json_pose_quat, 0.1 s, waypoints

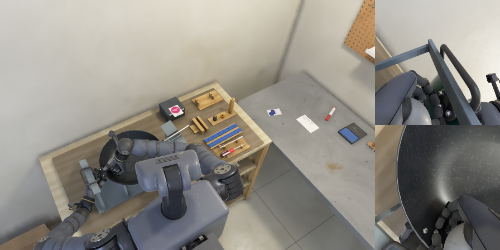R 530 108 167, 2 85 -52, 21 -51 -83, 3, tips 18 33 106, 19 57 107, 7 44 68, -10 41 60, -22 41 54. L 533 109 165, -1 -93 37, -100 1 0, 0, tips 18 -37 107, 19 -55 108, 7 -44 68, -10 -41 60, -22 -41 55. Base. Camera -295 184 1478, 52 -34 -78, -52 -85 2
{"right": {"position": [0.530, 0.108, 0.167], "rotation": [0.485, -0.868, -0.089, -0.060], "gripper": 0.003, "thumb": [0.018, 0.033, 0.106], "index": [0.019, 0.057, 0.107], "middle": [0.007, 0.044, 0.068], "ring": [-0.010, 0.041, 0.060], "little": [-0.022, 0.041, 0.054]}, "left": {"position": [0.533, 0.109, 0.165], "rotation": [0.588, 0.396, -0.397, 0.582], "gripper": 0.000, "thumb": [0.018, -0.037, 0.107], "index": [0.019, -0.055, 0.108], "middle": [0.007, -0.044, 0.068], "ring": [-0.010, -0.041, 0.060], "little": [-0.022, -0.041, 0.055]}, "base": [0.000, 0.000, 0.000]}

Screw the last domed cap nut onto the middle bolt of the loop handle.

{"right": {"position": [0.532, 0.107, 0.166], "rotation": [0.479, -0.858, -0.155, -0.102], "gripper": 0.004, "thumb": [0.018, 0.032, 0.106], "index": [0.019, 0.059, 0.107], "middle": [0.007, 0.044, 0.069], "little": [-0.021, 0.040, 0.055]}, "left": {"position": [0.533, 0.110, 0.165], "rotation": [0.586, 0.394, -0.395, 0.587], "gripper": 0.001, "thumb": [0.018, -0.039, 0.106], "index": [0.019, -0.053, 0.107], "ring": [-0.010, -0.040, 0.061], "little": [-0.021, -0.040, 0.055]}, "base": [0.000, 0.000, 0.001]}
